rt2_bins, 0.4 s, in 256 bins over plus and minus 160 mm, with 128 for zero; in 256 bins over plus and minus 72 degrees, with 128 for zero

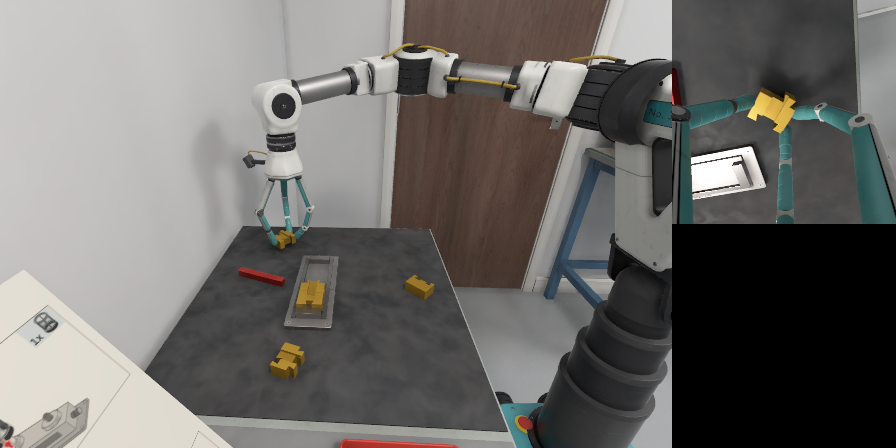R 680 -212 31, 0 0 -100, -72 -69 0, 35, tips 0 -41 200, 12 9 200, -12 9 200. Base. Camera 565 473 408, 1 -89 -46, -100 0 -2

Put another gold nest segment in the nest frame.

0 109 166 147 128 128 104 225 128 128 128 128 128 128 128 128 128 128 128 128
